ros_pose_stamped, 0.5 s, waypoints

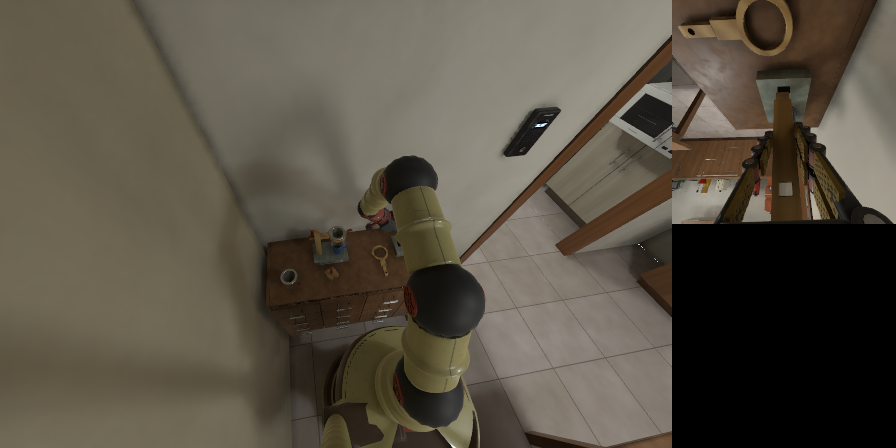R 608 -196 150, 1 -69 -72, 100 4 -2, 33. Camera 54 183 1020, 59 -7 -81, -11 -99 0
pose: {position: {x: 0.6078, y: -0.1961, z: 0.1495}, orientation: {x: 0.641, y: 0.671, z: -0.263, w: 0.263}}
gripper: {position: 0.0330}

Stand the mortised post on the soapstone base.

pose: {position: {x: 0.6092, y: -0.1901, z: 0.1458}, orientation: {x: 0.641, y: 0.668, z: -0.265, w: 0.272}}
gripper: {position: 0.0237}
